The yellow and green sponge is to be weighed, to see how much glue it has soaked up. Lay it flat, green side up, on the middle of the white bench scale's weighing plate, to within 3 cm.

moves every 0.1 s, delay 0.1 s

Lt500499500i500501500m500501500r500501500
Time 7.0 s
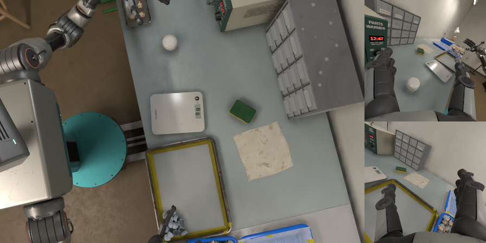C585 R504775185578507562558456432126t500425645i523574647m500574647r477574647e395822131 L477780377573507432437470428126t500576645i523426647m500426647r477426647e383826373

L505501494501500500500t500494500i500506500m500506500r500506500
L514503484503500501500t500488500i500512500m500512500r500512500
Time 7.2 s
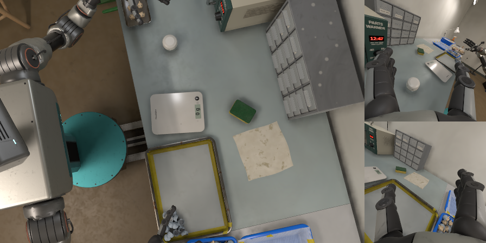C585 R504775185578507562558456432126t500425645i523574647m500574647r477574647e395822131 L477780376573507432437471428126t500574645i523428647m500428647r477428647e384826373

L522505475504500501500t500488500i500512500m500512500r500512500
L527506470506500501500t500490500i500511500m500511500r500511500
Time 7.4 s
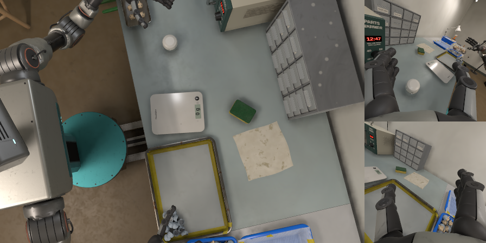C585 R504775185578507562558456432126t500425645i523574647m500574647r477574647e395822131 L482781371573510433437472427111t500566645i523437647m500437647r477437647e386826372

L530506466507499501500t500493500i500504500m500504500r500504500
L532507464508499502500t500495500i500504500m500504500r500504500e520500493
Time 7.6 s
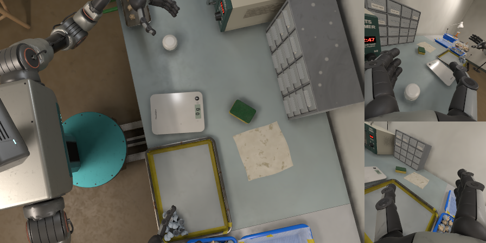C585 R504775185578507562558456432126t500425645i523574647m500574647r477574647e395822131 L489783363573514434437476426102t500561646i523441647m500441647r477441647e389826371

L533508464509500502500t500499501i500502500m500502500r500502500e522499493
L533508463510500502500t500490502i500509501m500509501r500509501e523497494
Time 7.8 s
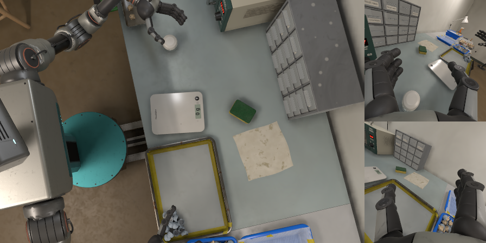C585 R504775185578507562558456432126t500425645i523574647m500574647r477574647e395822131 L496785355573520435438480424099t500560646i523443647m500443647r477443647e394826369

L533508463510499502500t500500499i500502500m500502500r500502500e523495494
L533509463510499502500t500498499e525494494
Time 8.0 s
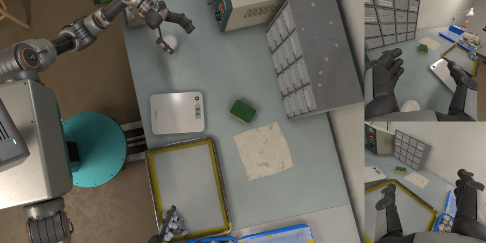C585 R504775185578507562558456432126t500425645i523574647m500574647r477574647e395822131 L503787347573526437438485423092t500556647i523447647m500447647r477447647e399825368

L533509463511499502500t500492500i500504500m500504500r500504500e527493493
L533510464511499503500t500478499i500512500m500512500r500512500e529492492
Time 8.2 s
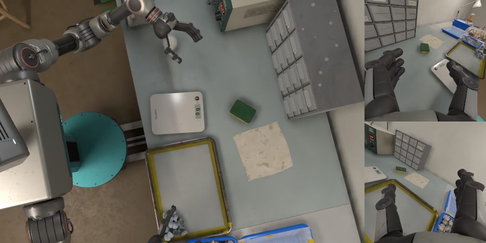C585 R504775185578507562558456431126t500425645i523574647m500574647r477574647e395822131 L511789339573532439439490422092t500556646i523446647m500446647r477446647e405824366

L534510464511499503500t500498500i500501500m500501500r500501500e529491490
L534511464511499502500t500507498i500495499m500495499r500495499e530490488
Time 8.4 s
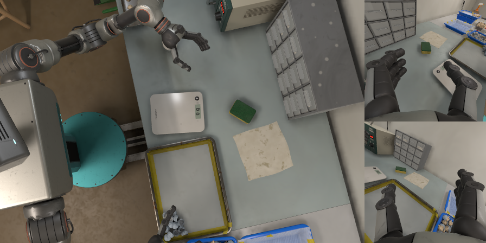C585 R504775185578507562558456432126t500425645i523574647m500574647r477574647e395822131 L518791331572538442439495421074t500545646i523453647m500453647r477453647e412822364

L533512464510499502500e529490486
L533513464510500502500t500507499e530490483
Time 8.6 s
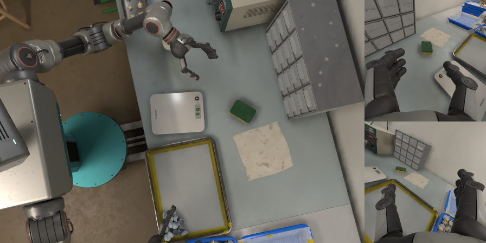C585 R504775185578507562558456432126t500425645i523574647m500574647r477574647e395822131 L525794324572544446440500420089t500554645i523447647m500447647r477447647e418820361

L534515465510500502500i500498500m500498500r500498500e530489481
L534516466509499502500t500501500e528489479
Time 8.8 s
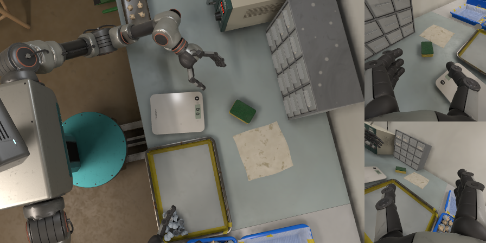C585 R504775185578507562558456431126t500425645i523574647m500574647r477574647e395822131 L533797316571549449439505421093t500556645i523445646m500445646r477445646e425817357

L533517466509499502500e527488477
L533519467508499502500e525488476
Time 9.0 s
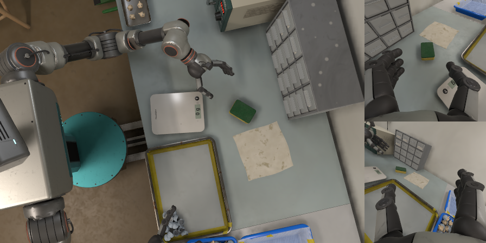C585 R504775185578507562558456432126t500425645i523574647m500574647r477574647e395822131 L540801309570553453440510421094t500556645i523445647m500445647r477445647e431815352

L531521469507499502500e522490476
L529523472505499501500e519492477
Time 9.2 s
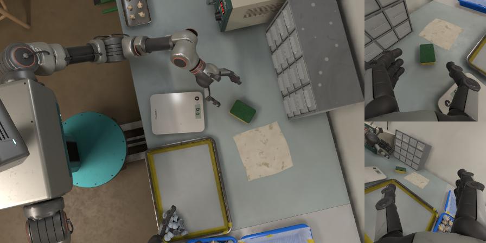C585 R504775185578507562558456431126t500425645i523574647m500574647r477574647e395822131 L547806302570557456440513421094t500556645i523445647m500445647r477445647e436812347

L525523478e514494479
L520522485501500500500e509496483
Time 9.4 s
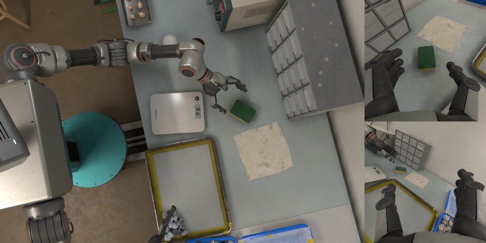C585 R504775185578507562558456432126t500425645i523574647m500574647r477574647e395822131 L553810297570558457440514421094t500556645i523445647m500445647r477445647e439811343

L512516491
L505508496
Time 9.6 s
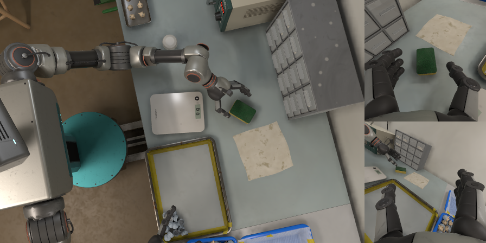C585 R504775185578507562558456432126t500425645i523574647m500574647r477574647e395822131 L556814295569558457440515422094t500556645i523445647m500445647r477445647e440810340

hold
hold
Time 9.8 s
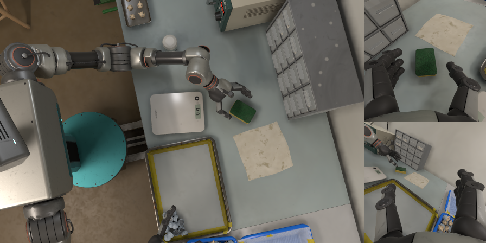C585 R504775185578507562558456432126t500425645i523574647m500574647r477574647e395822131 L556815294570558457440515422094t500556645i523445647m500445647r477445647e440810340

L501501500
L506507498
L511514495t500497500i500503500m500503500r500503500
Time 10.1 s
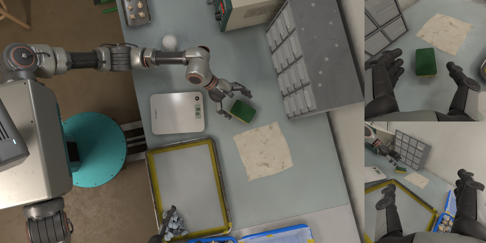C585 R504775185578507562558456432126t500425645i523574647m500574647r477574647e395822131 L557815294570558457440515421094t500556645i523445647m500445647r477445647e441810339

L514519493i500501500m500501500r500501500
L514521492t500493500i500503500m500503500r500503500
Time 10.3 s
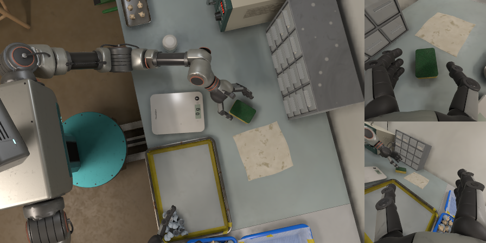C585 R504775185578507562558456432126t500425645i523574647m500574647r477574647e395822131 L559819293569558457440515422092t500555645i523446647m500446647r477446647e442809337

L512520493500501500500t500496500i500504500m500504500r500504500
L510519495t500495500i500508500m500508500r500508500
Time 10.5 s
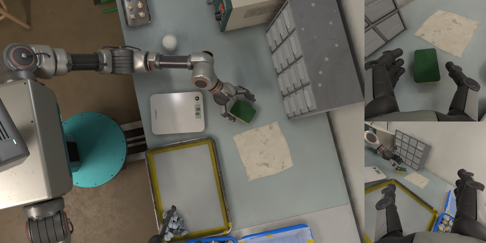C585 R504775185578507562558456432126t500425645i523574647m500574647r477574647e395822131 L563824291569558457439514422088t500552645i523447647m500447647r477447647e443808335

L507515497t500492500i500512500m500512500r500512500
L504511498t500492500i500512500m500512500r500512500
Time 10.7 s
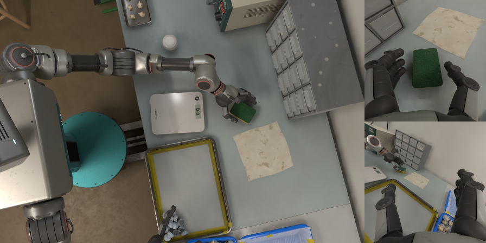C585 R504775185578507562558456432126t500425645i523574647m500574647r477574647e395822131 L565828290569558457439514422081t500550645i523451647m500451646r477451646e444807333

L502506498t500493500i500512500m500512500r500512500
Lt500494500i500511500m500511500r500511500
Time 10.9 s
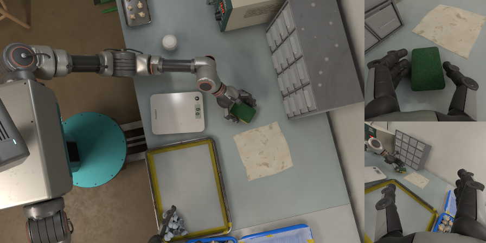C585 R504775185578507562558456432126t500425645i523574647m500574647r477574647e395822131 L565830290569558457439514422069t500545645i523459647m500459647r477459647e444807333

Lt500494500i500505500m500505500r500505500
Lt500492500i500504500m500505500r500504500
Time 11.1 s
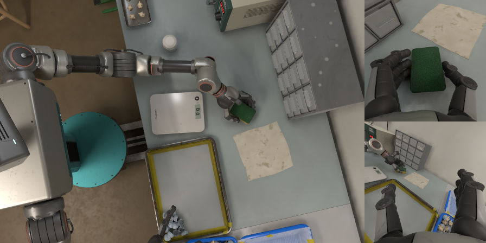C585 R504775185578507562558456432126t500425645i523574647m500574647r477574647e395822131 L565830290569558457439515422061t500543645i523465647m500464647r477465647e444807333

L500501500t500499500i500501500m500501500r500501500
Lt500496500i500503500m500504500r500504500
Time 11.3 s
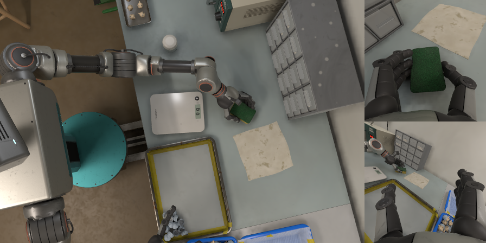C585 R504775185578507562558456432126t500425645i523574647m500574647r477574647e395822131 L565830290569558457439515422058t500541645i523466647m500465647r477466647e444807333

Lt500492499i500505499m500506499r500506499
Lt500491499i500505499
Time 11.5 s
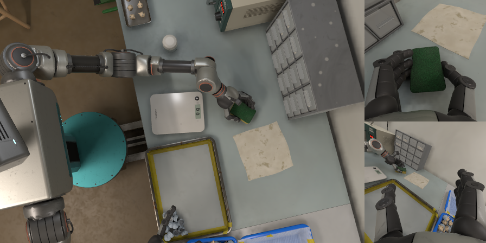C585 R504775185578507562558456432126t500425645i523574647m500574647r477574647e395822131 L565830290569558457439515422058t500541645i523468647m500465647r477467647e444807333

Lt500491498i500505499m500506499r500506499
Lt500492499i500504500m500507500r500506500
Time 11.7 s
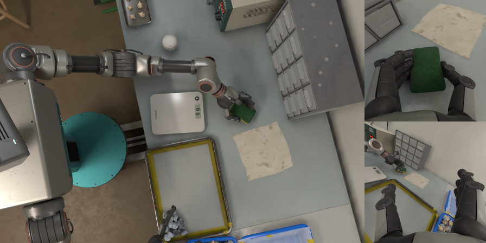C585 R504775185578507562558456432126t500425645i523574647m500574647r477574647e395822131 L565830290569558457439515422052t500537645i523471646m500467646r477469646e444807333

Lt500492499i500504500r500507500
Lm500507499
